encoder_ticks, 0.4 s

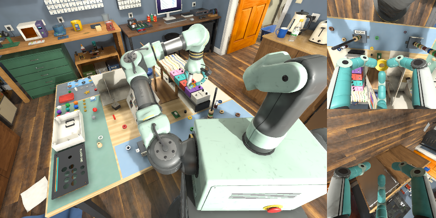R joints 2 43 68 75 80 -107 -11, 308 -772 129, 63 -16 -76, 73 -20 65, 38, tips 0 -37 147, 31 18 147, -7 4 137. L joints 106 24 -82 98 153 -129 94, 463 80 392, 0 1 -100, -87 49 1, 25, tips 0 21 133, 18 -9 132, -18 -9 131. Torso joints 418. Base. Camera -177 199 857, 71 4 -70, 1 -100 -5
2069,2539,2817,2902,2957,830,1921,38,0,-37,147,31,18,147,-7,4,137,3255,2319,1119,3164,3790,584,3115,25,0,21,133,18,-9,132,-18,-9,131,418,0,0,2048

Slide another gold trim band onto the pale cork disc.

2069,2539,2817,2902,2957,830,1921,44,0,-50,146,31,18,146,4,-2,128,3254,2318,1119,3163,3789,584,3115,10,0,18,131,10,-5,127,-12,-7,128,418,0,0,2048
